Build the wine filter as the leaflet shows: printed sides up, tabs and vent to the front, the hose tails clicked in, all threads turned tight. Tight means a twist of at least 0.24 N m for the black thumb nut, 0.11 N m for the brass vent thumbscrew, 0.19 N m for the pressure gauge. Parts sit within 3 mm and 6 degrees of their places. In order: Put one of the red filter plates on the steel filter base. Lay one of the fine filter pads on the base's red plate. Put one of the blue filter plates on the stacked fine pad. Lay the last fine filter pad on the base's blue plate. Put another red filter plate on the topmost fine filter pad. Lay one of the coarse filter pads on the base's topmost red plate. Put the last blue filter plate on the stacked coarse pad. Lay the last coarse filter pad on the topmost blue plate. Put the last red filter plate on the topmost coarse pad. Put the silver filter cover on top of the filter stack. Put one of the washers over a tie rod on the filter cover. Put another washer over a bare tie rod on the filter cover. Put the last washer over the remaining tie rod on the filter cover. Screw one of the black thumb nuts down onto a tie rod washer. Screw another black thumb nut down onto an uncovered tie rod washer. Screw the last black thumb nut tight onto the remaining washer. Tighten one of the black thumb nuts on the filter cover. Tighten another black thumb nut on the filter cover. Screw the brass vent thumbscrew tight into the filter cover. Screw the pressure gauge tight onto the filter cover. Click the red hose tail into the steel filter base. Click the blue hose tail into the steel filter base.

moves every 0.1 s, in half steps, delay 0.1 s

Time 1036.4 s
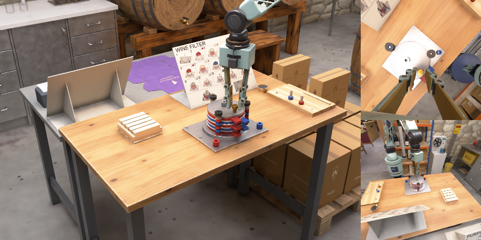C530 R551694626500600500594500466032e635542580

R500500500500424500500
R500500500500422500500
R500500500500422500500
R500500500500422500500
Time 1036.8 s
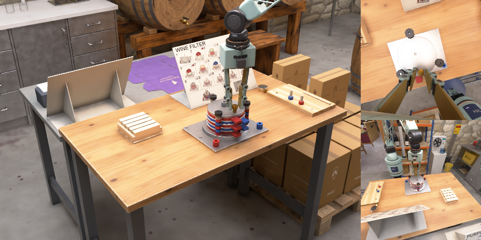C530 R551694626500600500596500526032e635542580

R500500500500426500500
R500502500500438500500
R500502500500454500500
R500502500498478501500
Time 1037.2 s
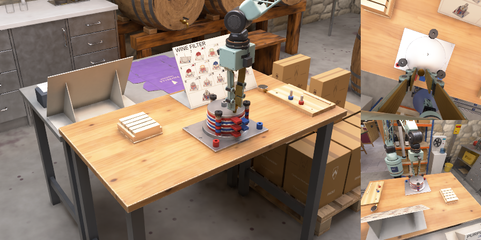C530 R551695626500600500565500576032e635542580

hold
R501500502500500500500
R500500500500500500482
hold
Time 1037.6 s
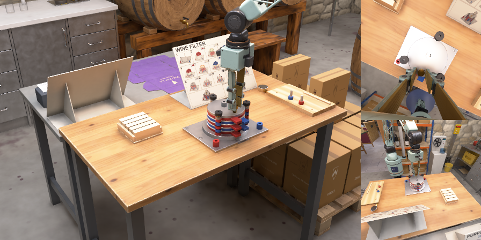C530 R551695626500600500560500580032e635542580

hold
hold
hold
hold
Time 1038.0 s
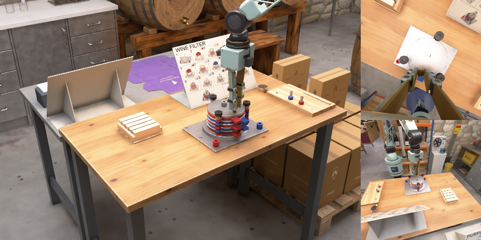C530 R551695626500600500560500580023e635542580

R500498500500510500500
R500498500500542500500
R499498498500568500500
R499498498500578500500
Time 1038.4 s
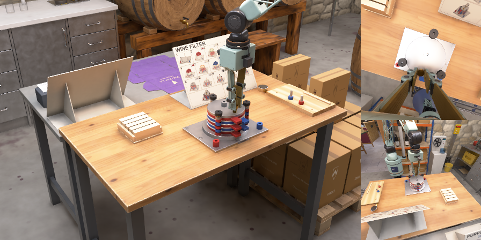C530 R551695626500600500576500565023e635542580

R500498500500578500500
R500498500500578500500
R500498500500578500500
R500498500500578500500
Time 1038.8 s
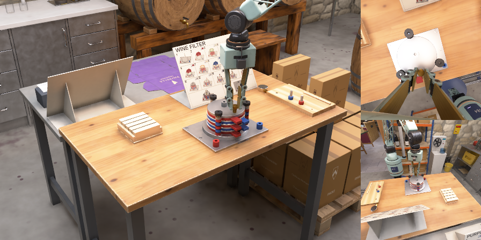C530 R551695626500600500600500509023e635542580

R500498500500578500500
R500498500500578500500
R500498500500578500500
R500498500499578498500
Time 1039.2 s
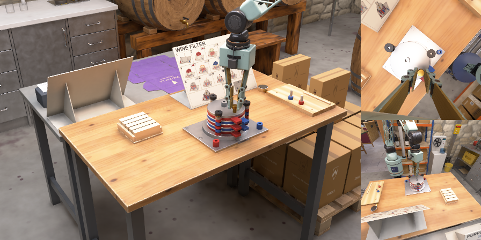C530 R550695626500600500587500450023e635542580

R502498499499578498500
R502498499500578500500
R502498499500578500500
R502498499499578498500
